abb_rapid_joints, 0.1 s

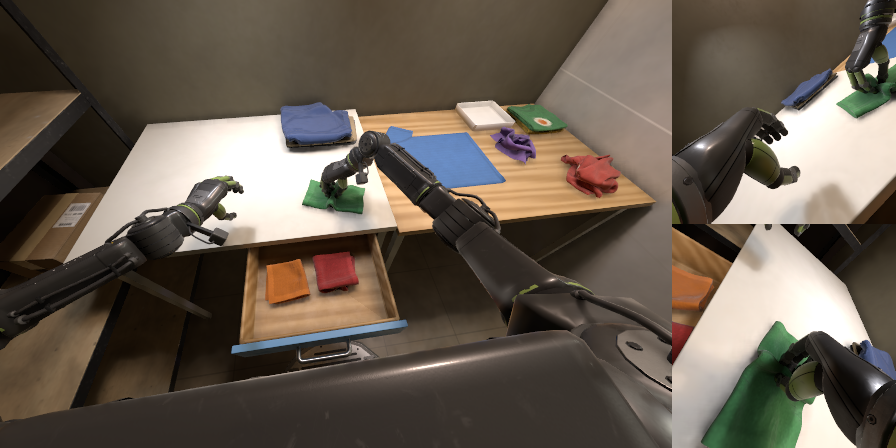R joints 56 16 -47 56 73 -69 -51, 594 -74 819, 0 0 -100, 32 95 0, 5, tips 16 40 122, 20 61 125, 4 60 125, -13 56 122, -27 57 109. L joints 44 64 -66 119 7 -35 67, 521 205 911, 47 -17 -87, -82 29 -50, 52, tips 15 -13 124, 21 -81 125, 4 -80 125, -13 -81 121, -28 -83 110. Torso joints 416. Base. Head -8 55. Camera 94 -8 1374, 57 -8 -82, -14 -99 0
T_ROB_R: MoveAbsJ [55.7,15.9,-47.3,55.8,73.1,-68.5,-50.6], vmax, fine, tool0;
T_ROB_R: g_MoveTo 5.2;
T_ROB_R: Set_thumb [16.1,40.4,122.0];
T_ROB_R: Set_index [20.5,60.8,125.1];
T_ROB_R: Set_middle [4.0,60.4,124.8];
T_ROB_R: Set_ring [-12.6,55.7,122.1];
T_ROB_R: Set_little [-27.2,57.2,109.5];
T_ROB_L: MoveAbsJ [44.5,64.4,-65.7,118.8,6.6,-34.9,67.4], vmax, fine, tool0;
T_ROB_L: g_MoveTo 52.3;
T_ROB_L: Set_thumb [14.8,-13.1,124.1];
T_ROB_L: Set_index [20.9,-80.5,125.3];
T_ROB_L: Set_middle [4.1,-80.3,125.3];
T_ROB_L: Set_ring [-12.6,-81.0,121.5];
T_ROB_L: Set_little [-28.0,-83.2,109.7];
Set_torso [415.6];
Set_base [0.0,0.0,0.0];
Set_head [-8.0,55.0];

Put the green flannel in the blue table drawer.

T_ROB_R: MoveAbsJ [55.7,15.9,-47.4,55.7,73.0,-68.6,-50.5], vmax, fine, tool0;
T_ROB_R: g_MoveTo 0.0;
T_ROB_R: Set_thumb [18.4,62.3,112.0];
T_ROB_R: Set_index [19.9,44.7,119.0];
T_ROB_R: Set_middle [4.4,52.5,121.7];
T_ROB_R: Set_ring [-12.6,55.7,121.9];
T_ROB_R: Set_little [-27.3,57.9,109.5];
T_ROB_L: MoveAbsJ [44.5,64.4,-65.8,118.8,6.7,-34.9,67.3], vmax, fine, tool0;
T_ROB_L: Set_thumb [14.2,-12.6,124.2];
T_ROB_L: Set_index [20.9,-80.9,125.3];
T_ROB_L: Set_middle [4.0,-80.2,125.3];
T_ROB_L: Set_little [-27.9,-83.2,109.7];
Set_base [-0.1,-0.1,0.0];
